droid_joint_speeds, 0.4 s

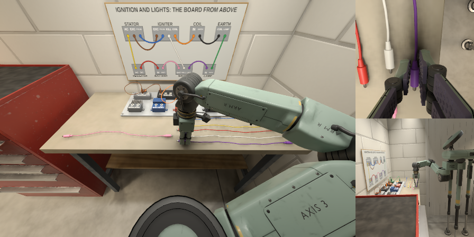R joints 77 110 -72 132 -63 89 148, 552 -31 27, 0 0 -100, -100 1 0, 10. Torso joints 487. Base. Head 0 43. Camera 239 0 441, 73 0 -68, 0 -100 0

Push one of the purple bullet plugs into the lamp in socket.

[0.01, 0.02, 0.43, -0.08, 0.01, 0.13, -0.35, 1.00, 0.000, 0.000, 0.000, 0.000, 0.00, 0.00]
